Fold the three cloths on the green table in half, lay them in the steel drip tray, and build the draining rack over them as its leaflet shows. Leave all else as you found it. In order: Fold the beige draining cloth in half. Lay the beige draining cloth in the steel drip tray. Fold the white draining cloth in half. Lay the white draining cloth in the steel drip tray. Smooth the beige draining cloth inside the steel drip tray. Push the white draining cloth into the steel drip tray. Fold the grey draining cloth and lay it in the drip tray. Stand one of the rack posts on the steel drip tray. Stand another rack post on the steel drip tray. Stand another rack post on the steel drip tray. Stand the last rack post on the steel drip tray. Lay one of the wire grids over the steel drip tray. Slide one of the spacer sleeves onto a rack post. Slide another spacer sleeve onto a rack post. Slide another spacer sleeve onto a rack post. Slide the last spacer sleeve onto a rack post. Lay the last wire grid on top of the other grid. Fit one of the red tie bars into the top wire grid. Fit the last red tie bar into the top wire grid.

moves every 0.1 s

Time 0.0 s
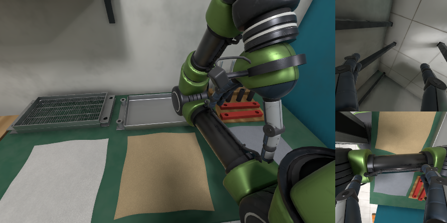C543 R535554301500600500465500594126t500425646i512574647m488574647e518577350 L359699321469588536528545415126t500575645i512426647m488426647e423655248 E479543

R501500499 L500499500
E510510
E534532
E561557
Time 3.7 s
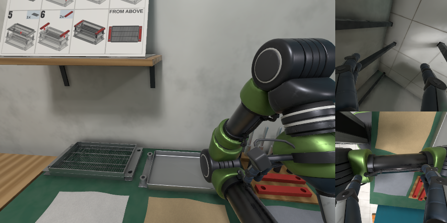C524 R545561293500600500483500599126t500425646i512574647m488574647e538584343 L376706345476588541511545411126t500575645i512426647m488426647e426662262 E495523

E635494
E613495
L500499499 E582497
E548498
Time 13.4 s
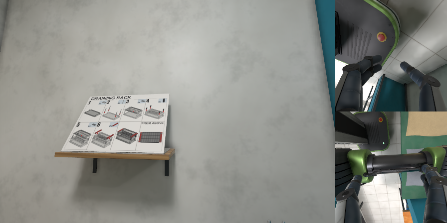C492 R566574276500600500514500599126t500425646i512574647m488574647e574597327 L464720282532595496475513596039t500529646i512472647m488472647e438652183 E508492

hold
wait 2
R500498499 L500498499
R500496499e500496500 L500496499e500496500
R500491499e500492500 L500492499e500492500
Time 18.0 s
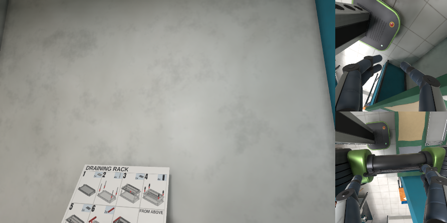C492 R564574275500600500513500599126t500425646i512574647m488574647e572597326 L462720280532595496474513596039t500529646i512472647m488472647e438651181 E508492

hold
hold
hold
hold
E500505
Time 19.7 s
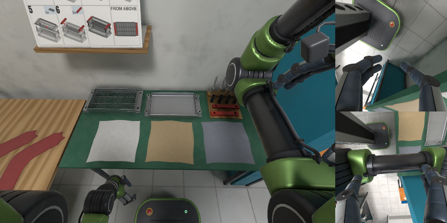C555 R560553283500600500500500600126t500425646i512574647m488574647e561576334 L458698274532595500461513591039t500529646i512472647m488472647e446630173 E500554

hold
hold
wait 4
R498499499498499501500
R496499499496499502500
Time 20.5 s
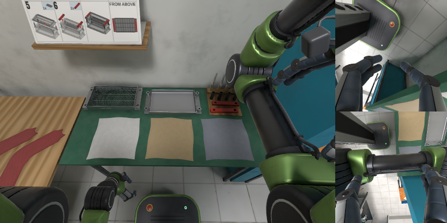C556 R559552284500600500499500600126t500425646i512574647m488574647e560576335 L458698274532595500461513591039t500529646i512472647m488472647e446630173 E500555

R494498500493498504500
R493498501490497505500
R491498501487496507500
R489498501485495509500
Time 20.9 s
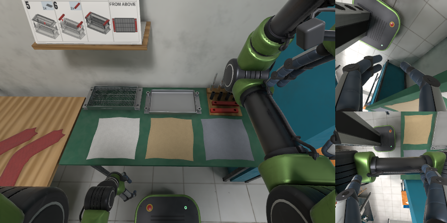C556 R557552284495599489496511599126t500425646i512574647m488574647e560580334 L458698274532595500461513591039t500529646i512472647m488472647e446630173 E500555

R488498500483495510500
R487497499481494512500
R486498496479493513500
R486498493477492515500
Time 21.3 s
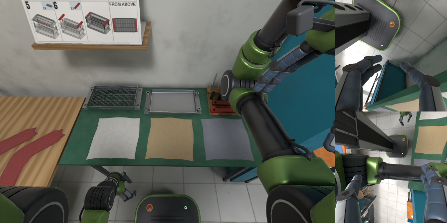C556 R553551284485594470488528595126t500425646i512574647m488574647e559589332 L458698274532595500461513591039t500529646i512472647m488472647e446630173 E500555

R487498489476492516500
R488496486474492518500
R489494484473492519500
R490491484471492521500
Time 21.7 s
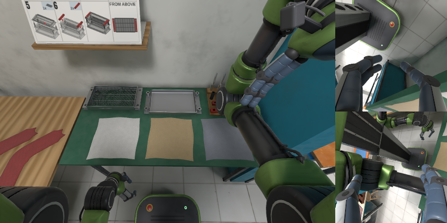C556 R548549279472574439469553579126t500425646i512574647m488574647e558603327 L458698274532595500461513591039t500529646i512472647m488472647e446630172 E500555

R490488485469494522500
R490484489467496523500
R490481494465498524500
R491478500463500524500
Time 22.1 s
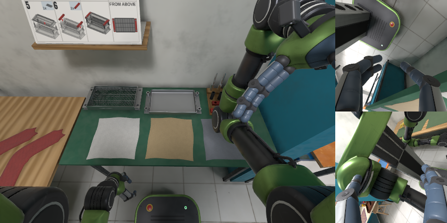C556 R544544275461537416449567553126t500425646i512574647m488574647e557620318 L458698274532595500461513591039t500529646i512472647m488472647e446630173 E500555

R492477507461503524500
R492477514460506524500
R492478523458509523500
R493481532457512521500
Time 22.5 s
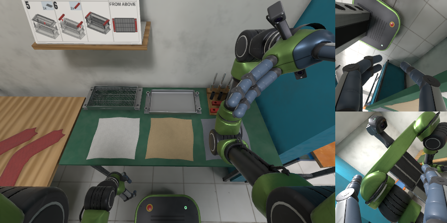C556 R541534279453484413431568524126t500425646i512574647m488574647e556637302 L458698274532595500461513591039t500529646i512472647m488472647e446630173 E500555

R493486541456515519500
R492493549455517516500
R492503555454520513500
R491514561453522509500
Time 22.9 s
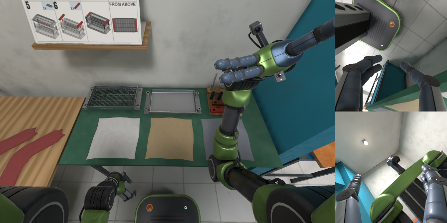C556 R538530296448435445420560504126t500425646i512574647m488574647e555650282 L458698274532595500461513591039t500529646i512472647m488472647e446630173 E500555

R491526564452523505500
R491539565452524501500
R490553563452524497500
R489566559453524492500
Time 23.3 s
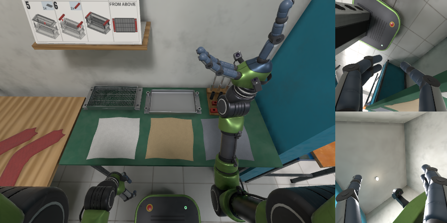C555 R535538317443418496418557495126t500425646i512574647m488574647e556658256 L458698274532595500461513591039t500529646i512472647m488472647e446630173 E500555

R489579552454523488500
R489590543454521483500
R487603535453519478500
R482613528452516472500
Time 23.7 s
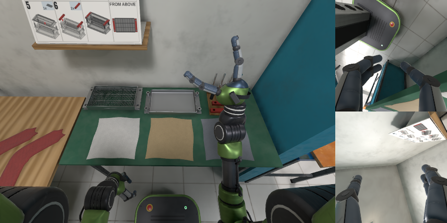C555 R531566336439440552424563483126t500425646i512574647m488574647e558658229 L458698274532595500461513591039t500529646i512472647m488472647e446630173 E500555

R475614524454510468500
R471604521458504467500
R471592520463500469500
R473582516466498470500
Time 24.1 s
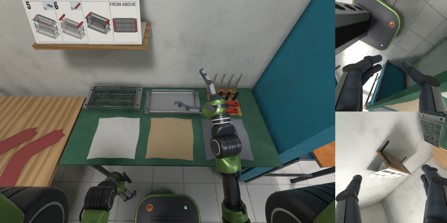C555 R522608346435504576448571452126t500425646i512574647m488574647e561656219 L458698275532595500461513591039t500529646i512472647m488472647e446630173 E500555

R478576510469498471500
R485571503471498472500
R491566497472498474500
R496561492473499475500
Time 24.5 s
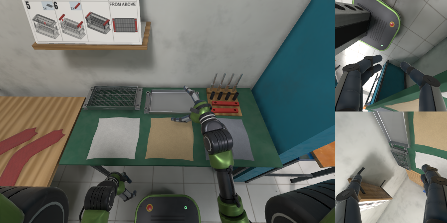C555 R516634348443550565472563427126t500425646i512574647m488574647e561657224 L458698274532595500461513591039t500529646i512472647m488472647e446630173 E500555

R500555488474499476500
R504550485475499477500
R506543482477499478500
R508537480478499479500
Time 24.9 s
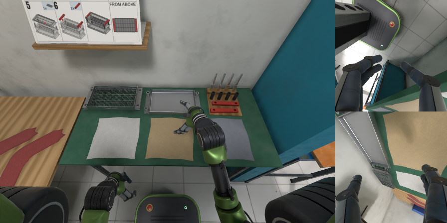C555 R517653343460579546488545411126t500425646i512574647m488574647e561658230 L458698274532595500461513591039t500529646i512472647m488472647e446630173 E500555

R509532478479499481500
R510527477480499483500
R510522478482499484500
R510517479484500486500
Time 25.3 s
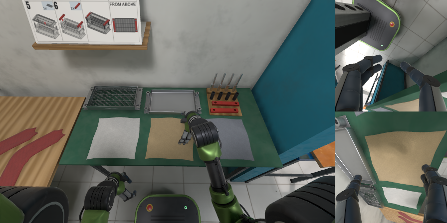C555 R521664335478594525496525403126t500425646i512574647m488574647e560659235 L458698274532595500461513591039t500529646i512472647m488472647e446630173 E500555

R509514480485500487500
R509511481487500489500
R508508482488500490500
R507506485490500492500
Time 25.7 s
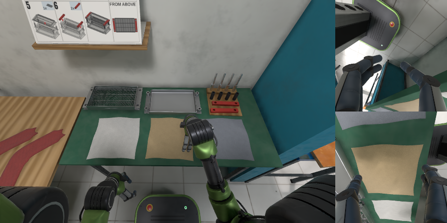C555 R524668328492599510499510400126t500425646i512574647m488574647e559659238 L458698274532595500461513591039t500529646i512472647m488472647e447630173 E500555

R505504487492500493500
R504503490493500494500
R503502492495500496500
R502501495
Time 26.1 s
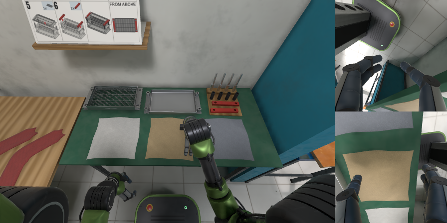C555 R525669325499600502499502400126t500425646i512574647m488574647e558659240 L458698274532595500461513591039t500529646i512472647m488472647e446630173 E500555

R501500497498500499500
R501500499
hold
hold
